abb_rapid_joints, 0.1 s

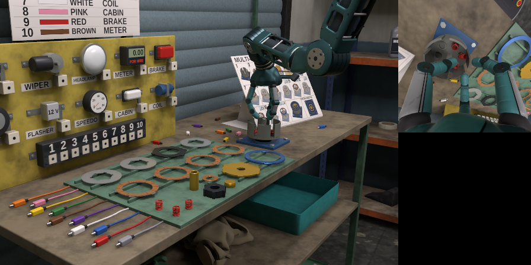R joints 17 16 88 -35 -93 -116, 440 -173 106, -6 6 -100, -3 100 6, 35, tips 0 -26 153, 22 13 152, -22 13 152. Torso joints 845. Base. Camera -205 1055 414, 57 -78 -26, -80 -60 1
MoveAbsJ [17.4,16.0,88.0,-35.2,-92.7,-116.0], vmax, fine, tool0;
g_MoveTo 34.7;
Set_thumb [0.0,-25.8,152.5];
Set_index [22.1,12.7,152.5];
Set_middle [-22.2,12.8,152.4];
Set_torso [845.0];
Set_base [0.0,0.0,0.0];

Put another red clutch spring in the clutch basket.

MoveAbsJ [17.5,13.4,91.6,-33.3,-87.3,-123.1], vmax, fine, tool0;
g_MoveTo 34.6;
Set_thumb [0.0,-25.9,152.5];
Set_index [21.9,12.6,152.4];
Set_middle [-22.1,13.2,152.4];
